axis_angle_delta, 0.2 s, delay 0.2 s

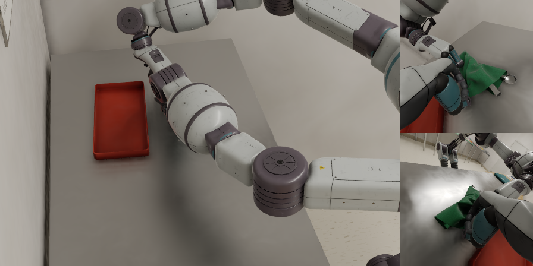R 739 -553 -3, 0 3 -100, -51 86 3, 0, tips 25 49 131, 28 67 133, 9 54 80. L 730 -426 -3, 0 -3 -100, -5 100 -3, 0, tips 25 -49 131, 28 -67 133, 9 -55 80. Base. Camera 873 1093 1135, -11 -78 -61, -99 15 -1

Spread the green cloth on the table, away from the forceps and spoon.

right position: 0.0 -0.1 0.1; rotation: 0.01 0.00 -1.00 1.2; thumb: 0.1 0.8 -0.4; index: 0.1 -0.7 -0.3; middle: 0.0 0.2 -0.1
left position: 0.0 0.0 0.0; rotation: 0.99 -0.01 0.12 0.1; thumb: 0.1 -0.8 -0.3; index: 0.1 0.7 -0.3; middle: 0.0 -0.1 -0.2
